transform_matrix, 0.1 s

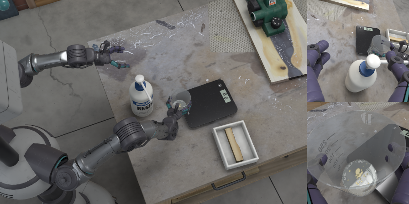R 469 -386 127, 94 5 -35, 6 -100 0, 66, tips 0 -41 96, 8 38 97, -8 36 97. L 450 -171 335, 56 -69 -45, -73 -67 12, 63, tips 0 37 97, 8 -37 97, -8 -37 97. Camera -175 -587 1519, 39 19 -90, 41 -91 -2
right matrix: 0.348 0.057 0.936 0.469 0.017 -0.998 0.054 -0.386 0.937 -0.003 -0.348 0.127; gripper: 0.066; thumb: 0.000 -0.041 0.096; index: 0.008 0.038 0.097; middle: -0.008 0.036 0.097
left matrix: 0.390 -0.730 0.562 0.450 -0.261 -0.673 -0.692 -0.171 0.883 0.123 -0.453 0.335; gripper: 0.063; thumb: 0.000 0.037 0.097; index: 0.008 -0.037 0.097; middle: -0.008 -0.037 0.097

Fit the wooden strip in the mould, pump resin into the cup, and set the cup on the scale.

right matrix: 0.339 -0.083 0.937 0.499 -0.029 -0.997 -0.078 -0.413 0.940 -0.001 -0.340 0.116; gripper: 0.052; thumb: 0.000 -0.026 0.097; index: 0.008 0.023 0.097; middle: -0.008 0.022 0.098
left matrix: 0.390 -0.730 0.561 0.450 -0.260 -0.672 -0.693 -0.171 0.883 0.124 -0.452 0.334; gripper: 0.083; thumb: 0.000 0.048 0.097; index: 0.008 -0.049 0.097; middle: -0.008 -0.049 0.097
